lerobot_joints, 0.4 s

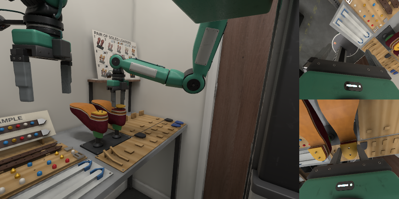R joints 14 15 -25 98 20 -104 26, 509 -183 190, 0 1 -100, 1 -100 -1, 50. L joints 47 52 -81 135 -127 89 -69, 340 193 301, 0 0 -100, 50 -86 0, 110. Torso joints 924. Base. Camera -37 343 353, 55 -82 -18, -83 -56 5
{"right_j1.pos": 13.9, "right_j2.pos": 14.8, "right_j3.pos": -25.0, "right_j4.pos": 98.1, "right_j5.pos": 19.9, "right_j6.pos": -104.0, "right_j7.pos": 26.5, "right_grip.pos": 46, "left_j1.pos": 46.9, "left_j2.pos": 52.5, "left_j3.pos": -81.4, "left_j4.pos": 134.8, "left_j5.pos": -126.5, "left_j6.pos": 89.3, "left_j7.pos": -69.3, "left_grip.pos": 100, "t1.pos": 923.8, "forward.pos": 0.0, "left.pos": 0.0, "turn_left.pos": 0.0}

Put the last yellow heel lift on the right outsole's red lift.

{"right_j1.pos": 13.8, "right_j2.pos": 14.8, "right_j3.pos": -25.1, "right_j4.pos": 97.8, "right_j5.pos": 19.9, "right_j6.pos": -103.6, "right_j7.pos": 26.4, "right_grip.pos": 37, "left_j1.pos": 46.9, "left_j2.pos": 52.5, "left_j3.pos": -81.4, "left_j4.pos": 134.8, "left_j5.pos": -126.5, "left_j6.pos": 89.3, "left_j7.pos": -69.3, "left_grip.pos": 100, "t1.pos": 923.8, "forward.pos": 0.1, "left.pos": 0.1, "turn_left.pos": 0.0}
